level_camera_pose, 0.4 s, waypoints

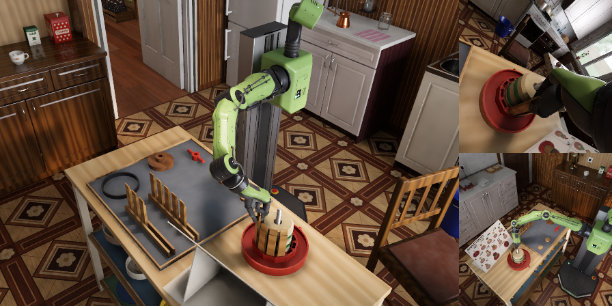R 126 942 930, 8 96 -25, 99 -5 15, 0, tips 16 36 124, 16 56 125, 6 45 63, -10 43 56. Base. Camera 1093, 2 59 80, 100 -3 0
R532736482508596475599495515000t500500500i500500500m500500500r500500500 B500500500

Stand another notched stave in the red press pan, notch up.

R532736481509595471599496516000t501510497i502490496
